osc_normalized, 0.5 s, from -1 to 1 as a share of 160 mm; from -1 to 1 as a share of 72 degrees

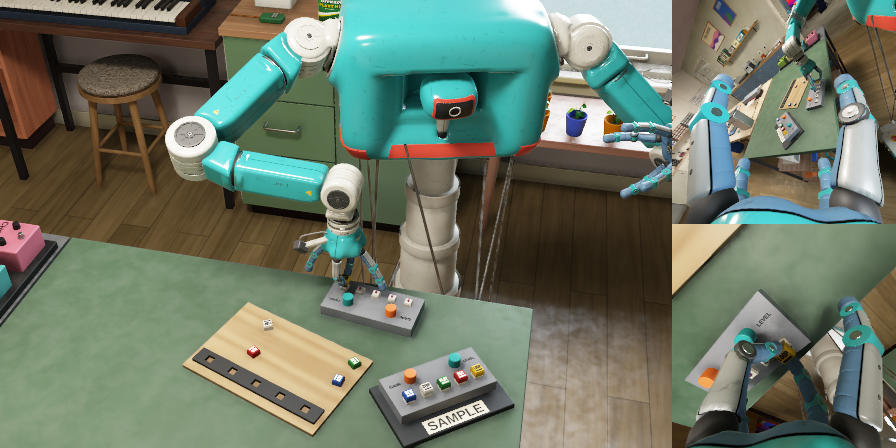R 351 -210 55, -1 0 -100, -92 39 1, 12, tips 0 -12 123, 75 0 121, 0 13 122, -78 0 121. L 369 284 322, 15 -97 -21, -99 -16 3, 126, tips 0 73 123, 73 0 123, 0 -73 123, -73 0 123. Base. Camera 1543 -213 1125, -79 -1 -62, 1 100 -2

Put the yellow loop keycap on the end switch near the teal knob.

[0.006, 0.001, -0.007, 0.000, 0.000, 0.000, 1.00, 0.000, 0.000, 0.000, 0.000, 0.000, 0.000, 0.000, 0.000, 0.000, 0.000, 0.000, 0.000, 0.000, 0.000, 0.000, 0.000, 0.000, 0.000, -1.00, 0.000, 0.000, 0.000, 0.000, 0.000, 0.000, 0.000, 0.000, 0.000, 0.000, 0.000, 0.000, 0.000, 0.000, 0.000]
